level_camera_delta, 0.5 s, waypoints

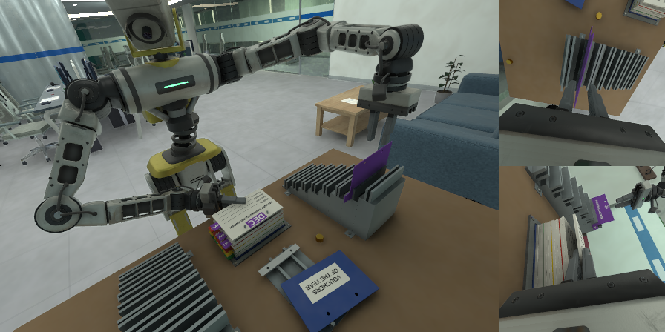R -73 459 513, 99 5 -13, 4 -100 -6, 4. L 295 274 506, 0 100 0, -60 0 80, 24. Base. Camera 544, -6 54 84, 99 11 0

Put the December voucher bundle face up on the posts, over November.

R500497500499501501515 L500546499501500500500 B500500500
